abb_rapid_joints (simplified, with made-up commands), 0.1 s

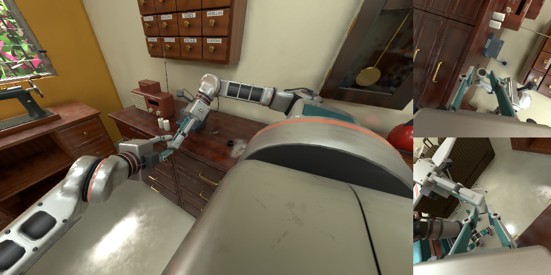R joints -20 86 37 115 -74 83 127, 469 -363 128, 17 73 -66, 77 -52 -37, 25. L joints 76 -6 -74 97 -154 55 -71, 481 -331 131, 24 -88 -40, 22 -35 91, 44. Torso joints 202. Camera 145 -74 461, 43 -68 -59, -84 -54 0
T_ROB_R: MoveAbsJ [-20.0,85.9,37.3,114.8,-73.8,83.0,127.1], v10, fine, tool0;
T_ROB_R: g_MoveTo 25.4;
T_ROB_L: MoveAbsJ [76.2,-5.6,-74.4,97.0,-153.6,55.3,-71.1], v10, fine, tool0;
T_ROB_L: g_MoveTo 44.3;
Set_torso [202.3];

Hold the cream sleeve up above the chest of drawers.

T_ROB_R: MoveAbsJ [-20.0,85.9,37.3,114.8,-73.8,83.1,127.0], v10, fine, tool0;
T_ROB_R: g_MoveTo 0.0;
T_ROB_L: MoveAbsJ [76.0,-5.8,-74.4,96.7,-153.7,55.0,-71.1], v20, fine, tool0;
